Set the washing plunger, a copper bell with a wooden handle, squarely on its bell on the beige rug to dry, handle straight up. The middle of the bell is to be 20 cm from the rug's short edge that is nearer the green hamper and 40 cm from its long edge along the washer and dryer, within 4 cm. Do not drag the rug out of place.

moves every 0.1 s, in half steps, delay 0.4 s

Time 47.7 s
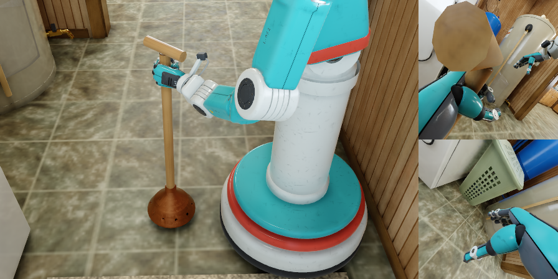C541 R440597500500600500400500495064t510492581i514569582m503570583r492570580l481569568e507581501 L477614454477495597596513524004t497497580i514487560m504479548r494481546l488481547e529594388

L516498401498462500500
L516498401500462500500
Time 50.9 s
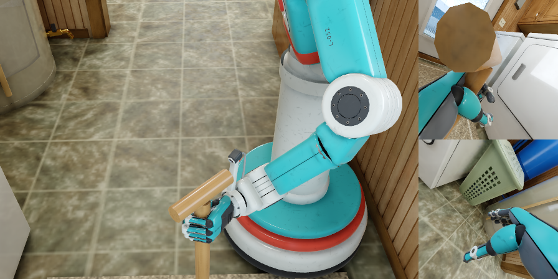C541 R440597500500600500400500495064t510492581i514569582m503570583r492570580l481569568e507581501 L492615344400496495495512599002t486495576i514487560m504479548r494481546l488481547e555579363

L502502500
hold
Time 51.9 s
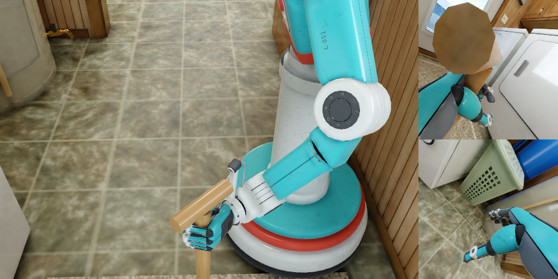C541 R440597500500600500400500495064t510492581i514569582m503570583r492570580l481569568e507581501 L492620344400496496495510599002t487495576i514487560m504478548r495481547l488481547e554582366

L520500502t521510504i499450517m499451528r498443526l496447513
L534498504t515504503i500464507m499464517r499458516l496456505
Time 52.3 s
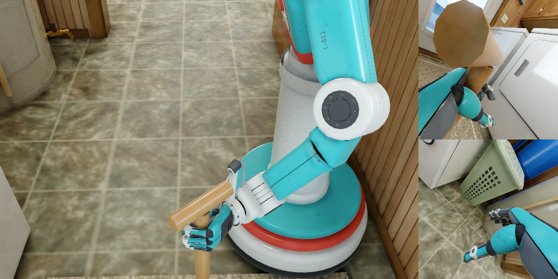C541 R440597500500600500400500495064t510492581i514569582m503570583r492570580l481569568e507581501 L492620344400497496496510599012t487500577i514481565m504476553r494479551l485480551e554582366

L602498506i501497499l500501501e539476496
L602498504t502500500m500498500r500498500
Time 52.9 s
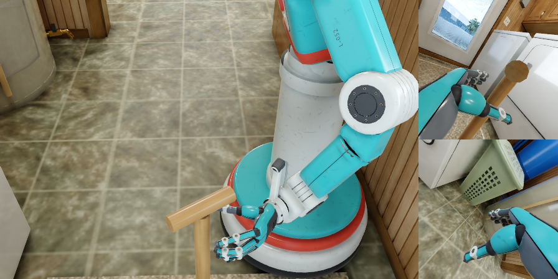C541 R440597500500600500400500495064t510492581i514569582m503570583r492570580l481569568e507581501 L511620345400497496495510599063t509508581i514432583m503432583r492431580l482432568e563577365

L522500501
hold
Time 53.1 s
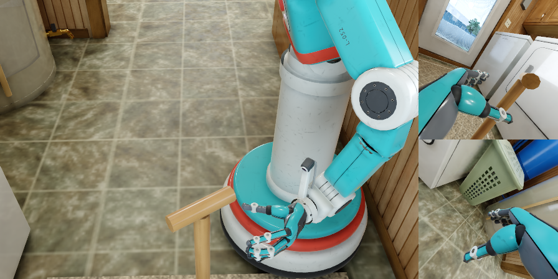C541 R440597500500600500400500495064t510492581i514569582m503570583r492570580l481569568e507581501 L522620345400497496495510599063t509508581i514433583m503431583r492430580l482431568e567575366

hold
hold
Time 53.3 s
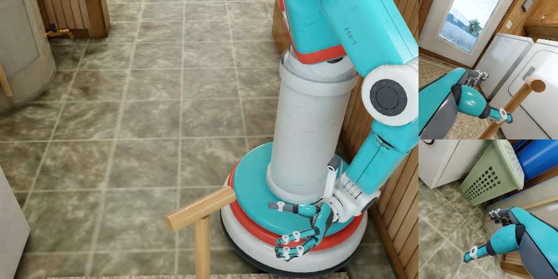C541 R440597500500600500400500495064t510492581i514569582m503570583r492570580l481569568e507581501 L531620345400497495495510599063t510508581i514433583m503431583r492430580l482431568e570575368

hold
hold
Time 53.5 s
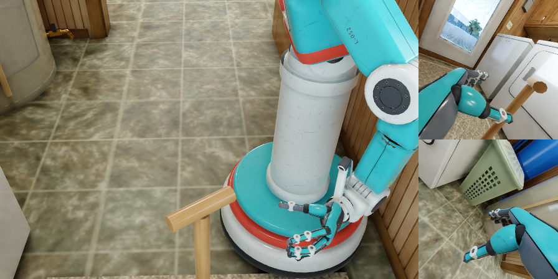C541 R440597500500600500400500495064t510492581i514569582m503570583r492570580l481569568e507581501 L534620346400497496495510599063t510508581i514433583m503431583r492430580l482431568e570575368

hold
hold
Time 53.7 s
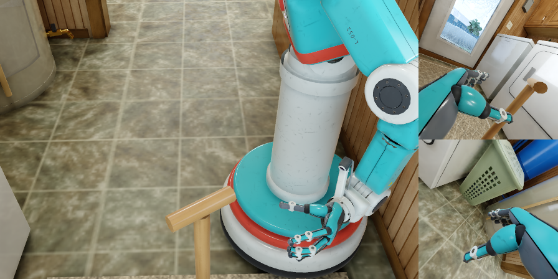C541 R440597500500600500400500495064t510492581i514569582m503570583r492570580l481569568e507581501 L534620345400497495495510599063t510508581i514433583m503430583r492430580l482431568e570575368

hold
hold
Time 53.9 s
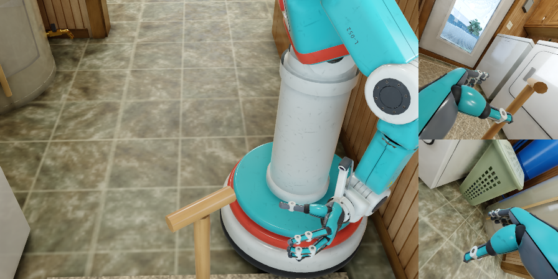C541 R440597500500600500400500495064t510492581i514569582m503570583r492570580l481569568e507581501 L534620345400497495495510599063t510508581i514433583m503430583r492430580l482431568e570575368

hold
hold
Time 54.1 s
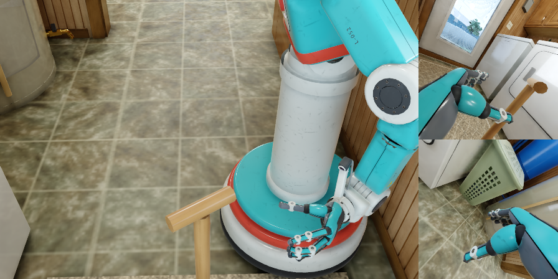C541 R440597500500600500400500495064t510492581i514569582m503570583r492570580l481569568e507581501 L534620345400497495495510599063t510508581i514433583m503430583r492430580l482431568e570575368

hold
hold
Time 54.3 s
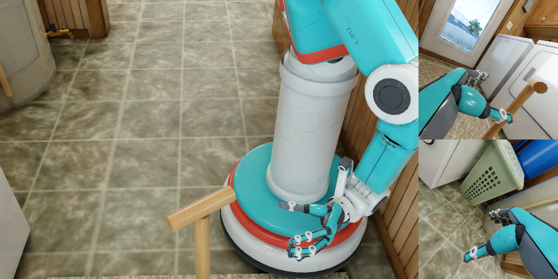C541 R440597500500600500400500495064t510492581i514569582m503570583r492570580l481569568e507581501 L534620345400497495495510599063t510508581i514432583m503430583r492430580l482431568e570575368

done
